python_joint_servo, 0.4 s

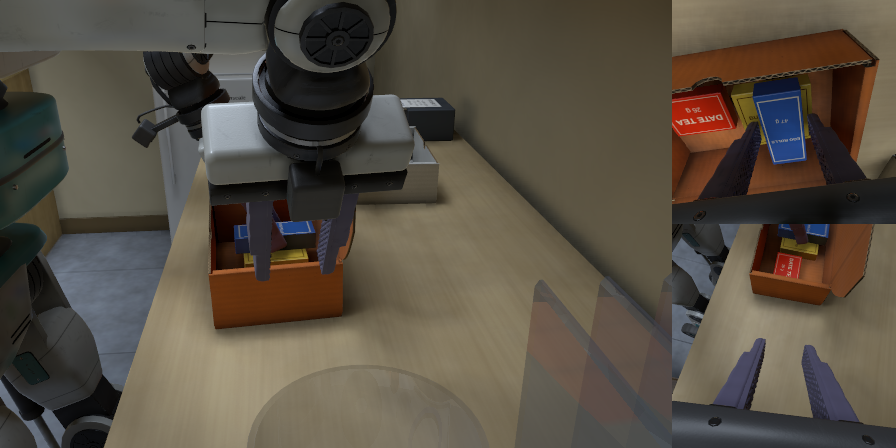R joints 110 61 -112 76 -48 86 -89, 482 -317 164, -9 52 -85, 98 18 0, 44. L joints 100 6 -110 107 -110 78 -66, 439 -9 46, 40 6 -91, -15 99 0, 55. Torso joints 368. Base. Camera 503 -768 401, 3 91 -41, 100 -3 0
right.servo_j([1.914, 1.060, -1.957, 1.332, -0.829, 1.505, -1.552])
right.gripper.move(0.044)
left.servo_j([1.737, 0.109, -1.919, 1.868, -1.911, 1.357, -1.158])
left.gripper.move(0.055)
torso.move(0.368)
base.move(0.000, 0.000, 0.000)

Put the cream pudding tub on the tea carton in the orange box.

right.servo_j([1.915, 1.061, -1.957, 1.334, -0.830, 1.505, -1.551])
left.servo_j([1.806, 0.138, -1.854, 1.896, -1.829, 1.401, -1.194])
